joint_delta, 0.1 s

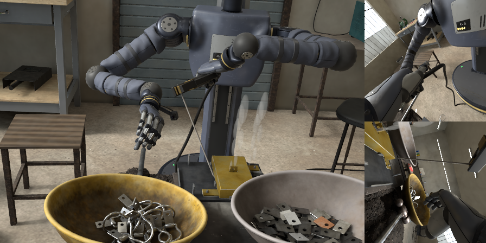R joints 37 50 -52 119 -6 -51 29, 611 -203 725, 72 -27 -64, 65 59 48, 55, tips 15 12 124, 21 82 125, 4 82 125, -12 82 121, -28 85 109. L joints 97 24 -87 95 134 -72 -52, 401 -33 833, -14 -3 -99, 51 86 -10, 0, tips 62 -97 79, 22 -42 62, 5 -44 80, -11 -34 70, -29 -46 76. Torso joints 443. Base. Camera 1660 26 1296, -90 -10 -42, -14 99 6

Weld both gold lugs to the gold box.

R501503499502504498497500t500500500i500500500m500500500r500500500l500500500 L491466490457485510512500t502502501i500499498m500500495r500499497l500500499 B500500500
